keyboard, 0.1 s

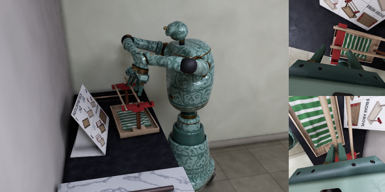R -126 745 1853, -38 93 1, -90 -37 -24, 12. L -62 691 1608, -24 97 -3, -26 -3 97, 68. Base. Camera 1002, -1 41 91, 100 3 0

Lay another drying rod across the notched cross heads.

R> a1 f5 x12
